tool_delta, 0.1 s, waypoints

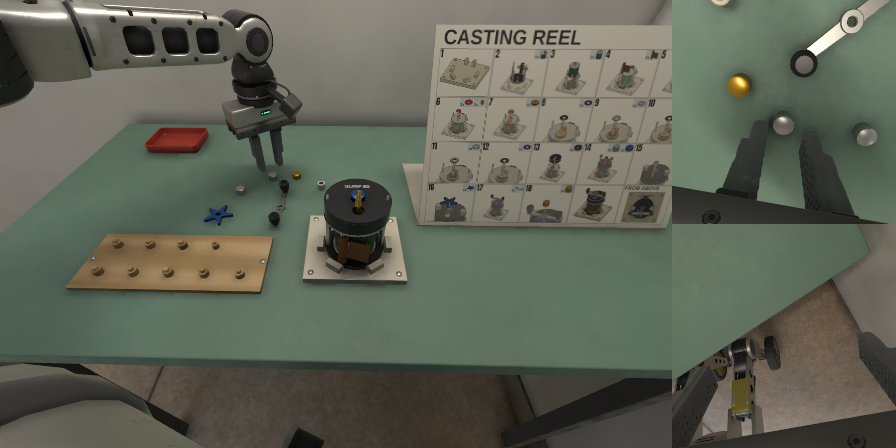R 465 129 121, 0 100 0, 93 0 -37, 110. L -130 311 481, 0 100 0, -81 0 -59, 26. Base. Head 22 45. Camera 1204, 0 71 70, 100 0 0

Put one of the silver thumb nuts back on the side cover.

R500500501 L500500509 B500500500
